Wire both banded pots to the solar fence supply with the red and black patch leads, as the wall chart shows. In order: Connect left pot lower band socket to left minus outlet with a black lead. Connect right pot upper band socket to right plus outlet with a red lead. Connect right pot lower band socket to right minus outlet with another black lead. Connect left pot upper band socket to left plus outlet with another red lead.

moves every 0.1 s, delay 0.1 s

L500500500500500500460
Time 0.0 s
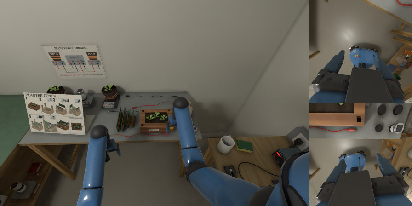C544 R533682376500600500597500523094e544646300 L437694340500600500597500523094e443653263

R503501502501498498500 L502500503500503501460
R507502505503494496500 L506500507500509502460
R512503506504489493500 L510500511500515503500
R516504504504486490500 L513501514500520504460
R519504501502484488500 L516501516500523505460
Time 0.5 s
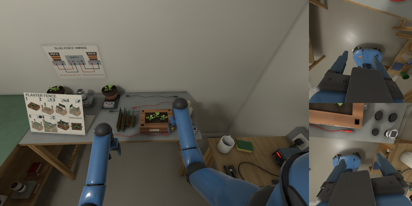C544 R538683378510599506592489537094e544647299 L441694345496600500600504502060e445651267

R522504498500482486500 L518500518500525505461
R523503495497482485500 L520500518499527506500
R523501491495482485500 L520499517499527506500
R521500490494484486500 L520498515499525506500
R518499490493486487500 L519498513499523505500
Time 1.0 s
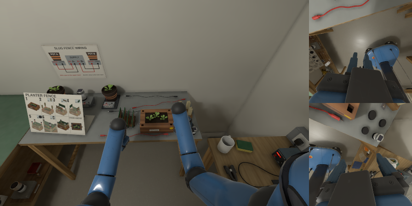C544 R550685375533594507569470566094e544650294 L451694354485599503588514454021e451648274

R515498492493489489500 L515498511499518504500
R511498493495492492500 L511499508499513503500
R506499496497495496500 L507499505500508502500
L503500501500504501500
R501499499500500499500
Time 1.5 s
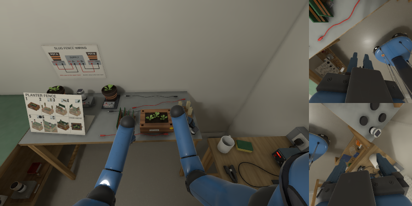C544 R555684372544590505556469577094e544650293 L457694358481598505574518436021e454646277

hold
R500500500
hold
B502501500
B505502500
B508503500
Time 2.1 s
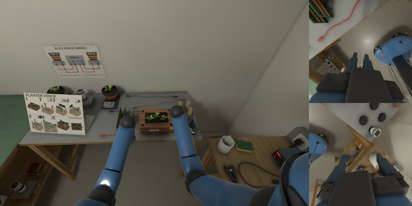C544 R555684372544590505556468576094e543650293 L457693359481598505574518436021e454646278

B510504500
B513505500
B515505500
B517506500
B519507500
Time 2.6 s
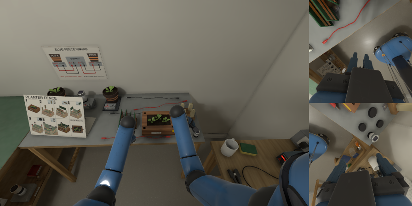C544 R556684372544589505556468576094e544650293 L457694358481598505574518436021e454646277

B521508499
B523508499
B525509500
B527510500
B529511500
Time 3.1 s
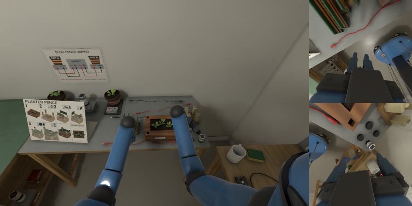C544 R555684372544589505556468576094e544650293 L457694358481598505574518436021e454646277

B530511500
B532512500
B532512499
B533512499
B534512500
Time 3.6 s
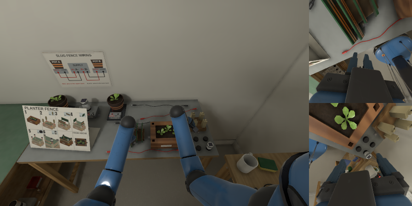C544 R556684372544589505556468576094e544650293 L457694358481598505574518436021e454646277

B535513500
B536513499
B536513499
B536513500
B536514500
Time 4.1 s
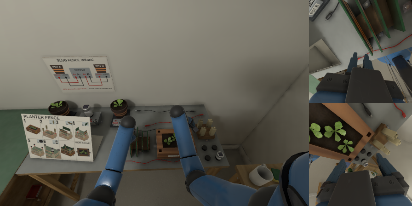C544 R556684372544589505556468576094e544650293 L457694358481598505574518436021e454646277

B536513500
B536513500
B535513500
B534513499
B533512499
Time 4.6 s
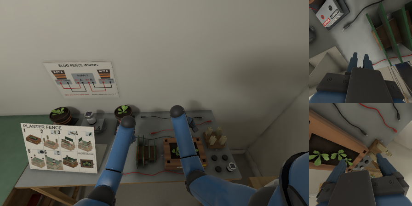C544 R556684372544589505556468576094e544650293 L457694358481598505574518436021e454646277

B532512500
B531511500
B530511499
B528510499
B526510500
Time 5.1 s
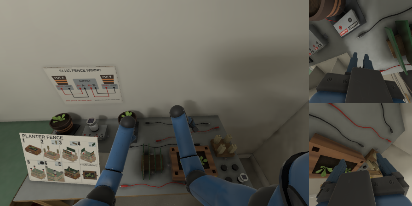C544 R556684372544589505556468576094e544650293 L457694358481598505574518436021e454646277

B525509500
B523509500
B521508500
B519507500
B517506500
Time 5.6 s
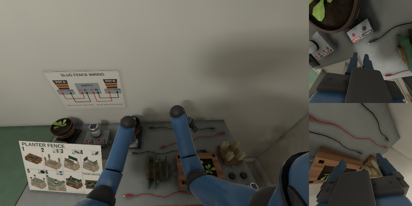C544 R556684372544589505556468576094e544650293 L457694358481598505574518436021e454646277

B514505500
B511504500
B509503500
B507503500
B505502500
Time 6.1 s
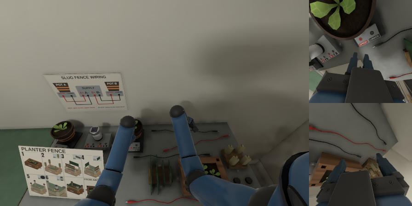C544 R556684372544589505556468576094e544650293 L457694358481598505574518436021e454646277

hold
hold
hold
hold
hold
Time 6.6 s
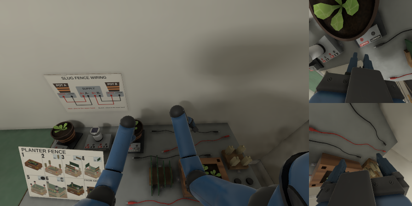C544 R555684372544589505556468576094e544650293 L457694358481598505574518436021e454646277

hold
R504499498498496497500 L505501500498506502500
R510497495495492493500 L510502499496513504500
R515495493492489489500 L515504498494519506500
R519494491490486487500 L519506497492524508500
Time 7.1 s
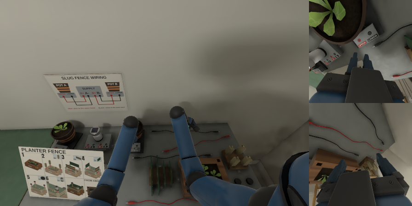C544 R560683370552585504544469584094e544651291 L461695358476597504561518423021e457645278

R520492489488485486500 L520511493490527508500
R519491489486485486500 L519518489489528508500
R516490491487487487500 L515523486489525507500
R513491492489490489500 L510526485490522506500
R509493494491493491500 L506525487492517504500
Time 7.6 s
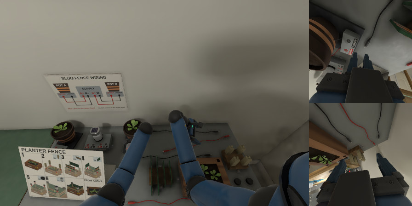C544 R569678365571571502515483597094e544653288 L470705352463593499515505401021e463643278

R506495495494495494500 L503520490495511502500
R503497497497497497500 L501510495497506501500
R501499499 L500503498
hold
hold
L500500500
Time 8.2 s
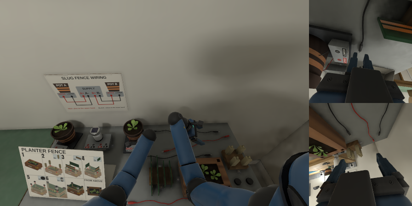C544 R571677364574567501509488599094e544653287 L471711349461592498504500400021e464644277

hold
hold
L500509499
L500518499500499500500
L500519500
L500516500
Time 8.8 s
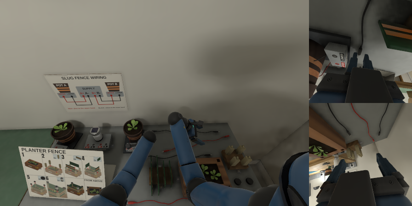C544 R571677364574567501509488599094e544653287 L471717349461592498505500400021e465642279

L500513499
L500508500
L500503500
L500503500
L500503500500500500479
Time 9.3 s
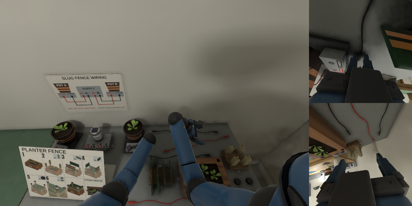C544 R571677364574567501509488599094e544653287 L471720350461592498505500400021e466642281

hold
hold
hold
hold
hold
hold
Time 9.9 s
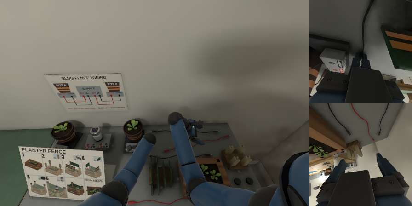C544 R571677364574567501509488599094e544653287 L471720350461592498505500400011e466642280

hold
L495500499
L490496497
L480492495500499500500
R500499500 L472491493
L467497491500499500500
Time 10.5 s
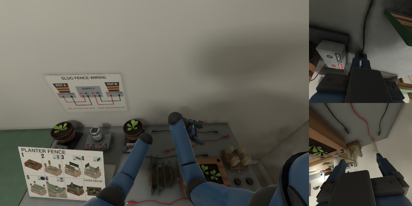C544 R571677364574567501509488599094e544653286 L463718347461592498506500400011e461646274

L467503491
L473506494
L482506497500500501510
L492504498
hold
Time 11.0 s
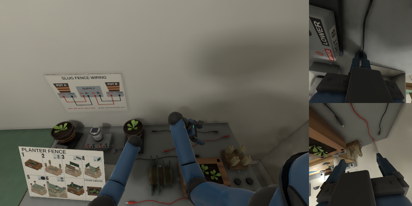C544 R571677364574567501509488599094e544653287 L451720344461592497507500400010e455649270

hold
L500500500
hold
hold
hold
R499506499499501500460 L500492500500499500511
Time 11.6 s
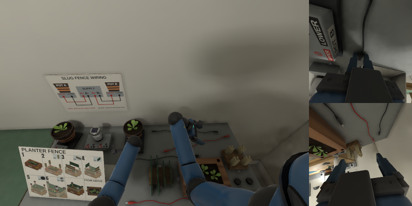C544 R571677364574567501509488599094e544653287 L451720345461592497507500400021e455649270

R499513499499502500460 L500483500
R498518499499502500460 L500475500500500500500
R498522497498502501500 L500470500500502502500
R497534492497504501460 L500475500500506509500
R497545488496506501460 L501485501501510517500
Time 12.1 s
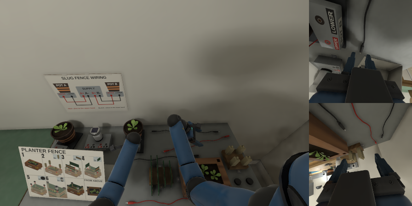C544 R570686363574567496513491599070e544653287 L451708345458591499505501400032e456650268

R497546485495507501470 L501498502501513522500
R498541483496506501500 L502507502501514523500
R499531484497505501500 L503508502502513519500
R499521486497504501500 L503506502502510513500
R499510492 L501503500501505507500
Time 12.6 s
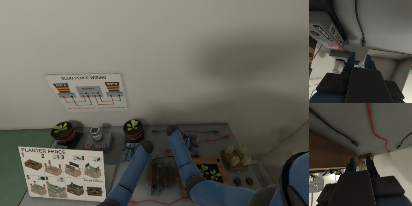C544 R569708355572567483524499597032e543652288 L451709346430570514481501402032e462650266

R499503497 L500501500500502502500
hold
R500500500 L500500500500500500500
hold
hold
hold
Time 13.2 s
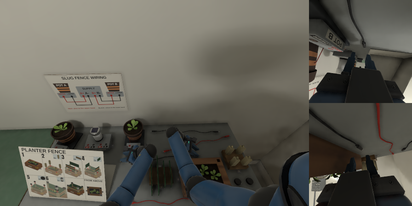C544 R569710354572567482525500597032e543652288 L452710346427567516478500402032e462650266

R500509499 L499510498500501500500
R501518499 L499519497500503500500
R501520500 L499520498
R500516501 L500516499
R500512500 L500512500
